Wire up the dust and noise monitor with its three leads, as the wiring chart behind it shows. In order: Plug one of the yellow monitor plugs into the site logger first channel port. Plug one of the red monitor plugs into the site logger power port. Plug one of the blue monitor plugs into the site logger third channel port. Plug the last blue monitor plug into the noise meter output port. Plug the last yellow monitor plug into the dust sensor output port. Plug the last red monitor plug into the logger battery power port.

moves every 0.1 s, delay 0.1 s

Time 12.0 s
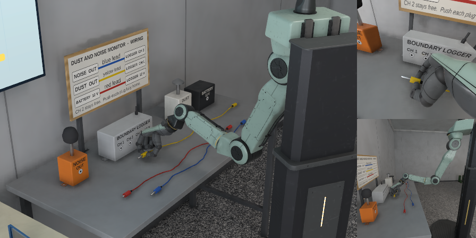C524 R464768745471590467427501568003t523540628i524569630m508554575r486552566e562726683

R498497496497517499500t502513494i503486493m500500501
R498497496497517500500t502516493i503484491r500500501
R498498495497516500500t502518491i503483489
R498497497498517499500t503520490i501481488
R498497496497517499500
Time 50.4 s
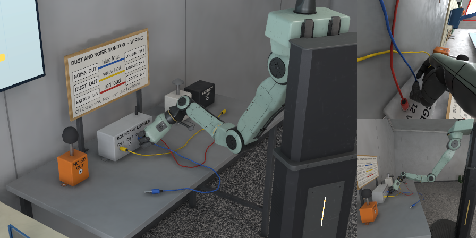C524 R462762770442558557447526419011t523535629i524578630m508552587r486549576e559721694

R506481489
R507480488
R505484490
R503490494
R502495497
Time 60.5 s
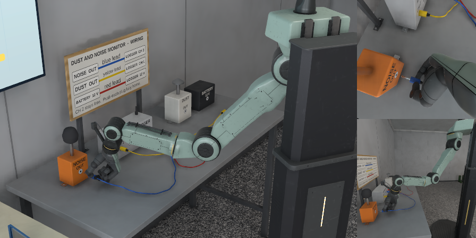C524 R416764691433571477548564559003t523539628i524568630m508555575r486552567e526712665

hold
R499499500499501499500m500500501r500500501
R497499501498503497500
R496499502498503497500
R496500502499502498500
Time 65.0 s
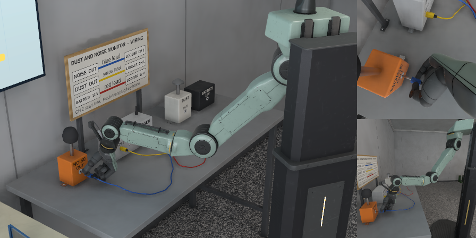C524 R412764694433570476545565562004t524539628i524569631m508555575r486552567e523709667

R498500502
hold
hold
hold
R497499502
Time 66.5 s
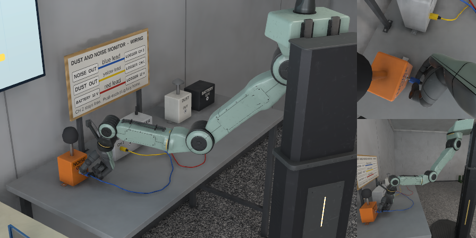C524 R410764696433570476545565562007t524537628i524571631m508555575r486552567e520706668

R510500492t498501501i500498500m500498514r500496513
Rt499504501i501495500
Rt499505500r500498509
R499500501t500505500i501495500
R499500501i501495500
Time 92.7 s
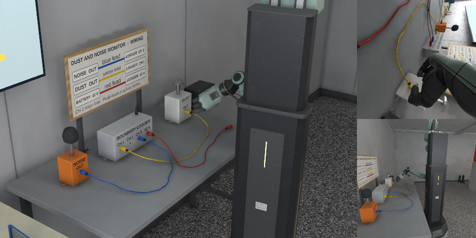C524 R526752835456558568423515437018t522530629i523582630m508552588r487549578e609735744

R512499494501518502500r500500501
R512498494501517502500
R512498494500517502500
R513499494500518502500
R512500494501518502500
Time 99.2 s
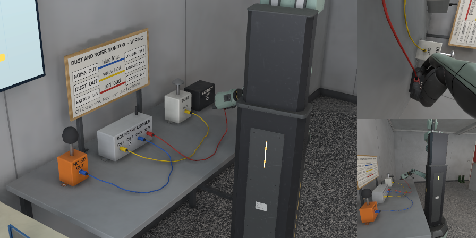C524 R557756848507557582400508503003t522540628i524570631m508554575r487552567e617733725

R498496519500482498500
R498495520500481498500
R497496520500481498500
R497497520500482498500
R497498520499482497500
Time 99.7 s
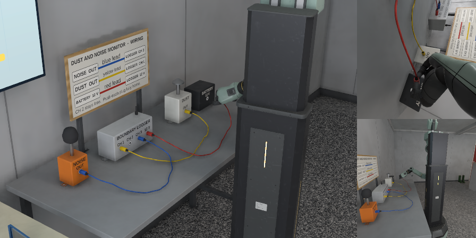C524 R554753859480556580406512468003t522540628i524570631m508554575r487552567e610735742

R498498520499482497500
R498498521500482498500
R497498521500482498500
R497498521499482497500
R498499520499483497500
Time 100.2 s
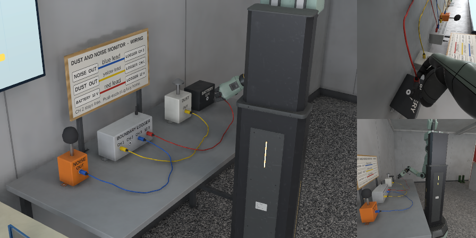C524 R552752870456557569424516438003t522540628i524570631m508554575r487552567e607732766

R498499517500485498500
R498498512500490499500
R499498507499494499500t503519491i504480487
R500499503t502514494i503484490m500501499r500500499
R500500501500499499500t502510496i503488493r500501498
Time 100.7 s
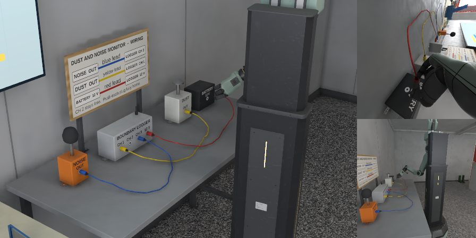C524 R550751876443559558439517423003t522540628i525570631m508554575r487552567e606725784

Rt501508497i501489494r500500499
hold
Rt501508497m500499501r500499501
hold
hold
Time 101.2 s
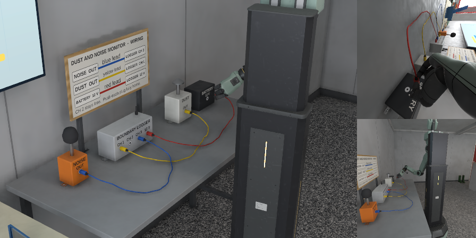C524 R550752876444559558439518422003t522540628i524570631m508554575r487552567e606725785

R496508505500499501500
R492517510501498501500
R490521513501498501500t501510496i502489493
R490521513500498501500t502512495i503487492
R491513511500498500500t502514494i503485490
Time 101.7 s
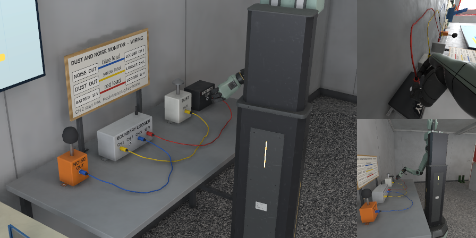C524 R547759881441558556441517421003t522540628i524570631m508554575r487552567e605723788

R492506507t502516493i503483489
R493501505t502518491i504481487
R494500504t502514494i503484490
R495500504t501509496i499488492m500501499r500501499
R495500503t502508497i501490494
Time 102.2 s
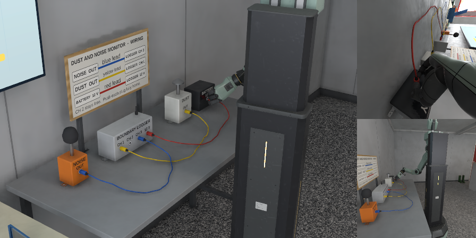C524 R542762885440558555442517420003t522539629i524570631m508554575r487552567e603720794

R495499503
R495499504t501511496i502488493m500500501r500499501
Rt501513495i503486492
Rt501516493i504484490
Rt501518492i504483489
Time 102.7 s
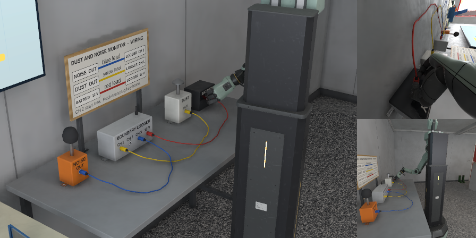C524 R541762885440558555442517420004t524539628i524570630m508555575r487552567e602719795

Rt501520491i504481488
Rt501521490i504480487
R499501503501498502500
R499501503502496503500t501520490i504480487
R497501503
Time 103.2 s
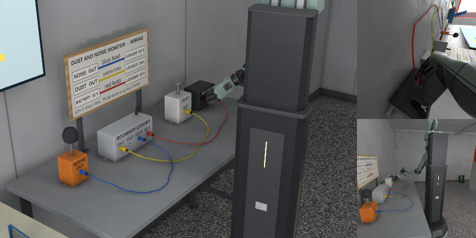C524 R541762886438556555444517419004t524540628i526570631m508555575r487552567e603719795

R496500504
R495499505
R494500505
R493500506
R492500507
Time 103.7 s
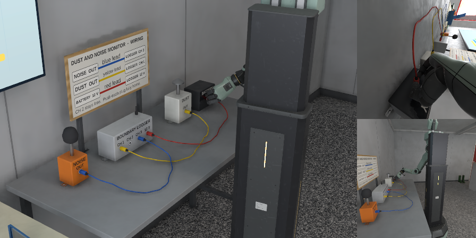C524 R540762886437556554445517418004t524539628i524570630m508555575r487552567e603718796

R493500506
R494500506t501521489i504480488
hold
hold
R497501503
R500501501
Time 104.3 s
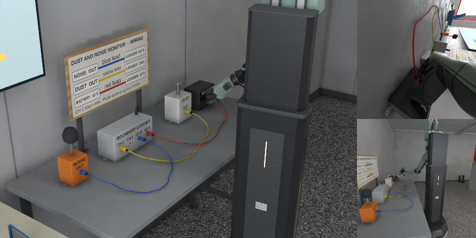C524 R540762887437556554445517418004t525540628i525570630m508555575r487552567e602717797

R501501500
R502501499
hold
Rt501519490i503482488
R501500499t502521489i504480487
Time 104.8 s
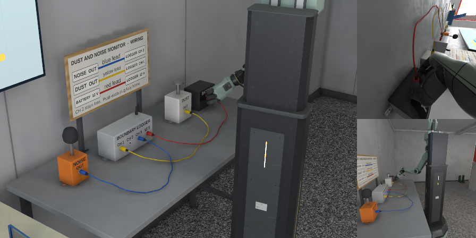C524 R540762886437555554445517418003t524540628i525570631m508555575r487552567e602718797

Ri504480487
Rt502516492i504484491
Rt500506497i501494497
R500500500t500499500i499500500
R499500500500499500500i497501500
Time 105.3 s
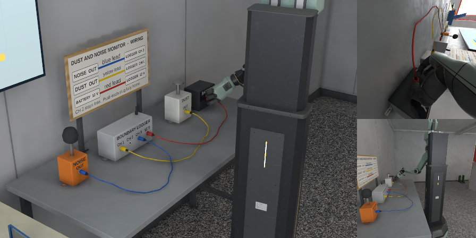C524 R540762886437555554445517419003t523540628i527569631m508555575r487552567e602718797

R499499501t501499500i499501499
Rt501499500i500501499
R501500500t500497500i500503499
Rt500493501i499508500m500499504r500499504
R502499498t499492500i498511499m500499507r500499506
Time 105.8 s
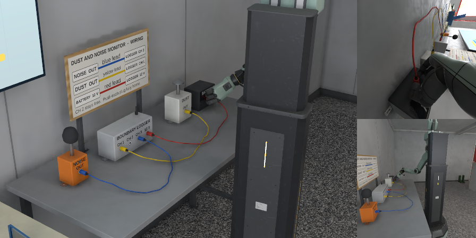C524 R540762887437555554445517418008t523537628i524573631m508555575r487552567e602718797

R504492495t499495500i499507500m500500507r500499506
R508484491t499499500m500500507r500499506
R511479488i500499500m500499506r500499506
R514477486t500501500m500499505r500499505
R520474485r500499503
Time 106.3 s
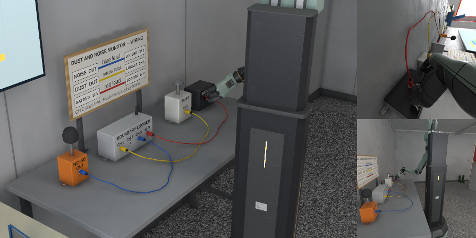C524 R544756883437556554445517418018t522530629i523582630m508553586r487549577e604720793

R526473483
R528472482m500500501
R529472481
R528474482
R526476484
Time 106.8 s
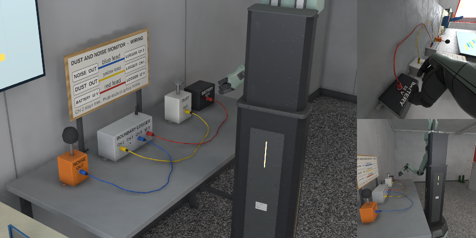C524 R557741873437555554445518418017t522531629i523581630m508553589r487548580e609724786

R520482489
R513488493
R506494496
hold
hold
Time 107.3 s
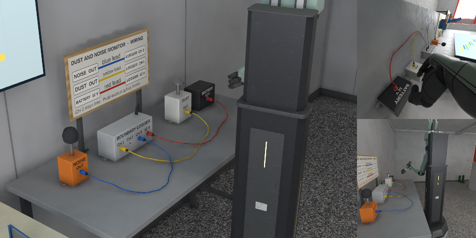C524 R567732867437555554445517418017t522531629i523581630m508553589r487548580e613725784

hold
hold
hold
hold
hold
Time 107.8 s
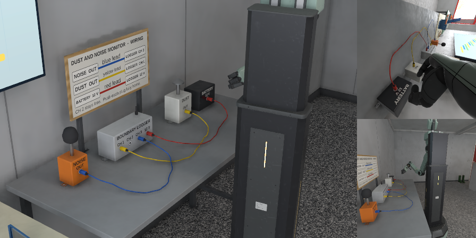C524 R567732867437555554445517418017t522531629i523581630m508553589r487548580e613725784

hold
hold
hold
hold
hold
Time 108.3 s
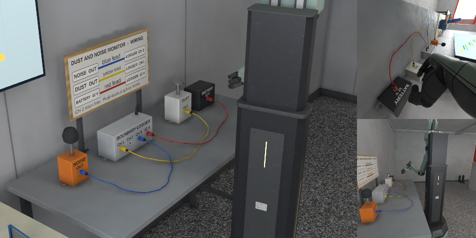C524 R567732867437555554445517418017t522531629i523581630m508553589r487548580e613725784

done
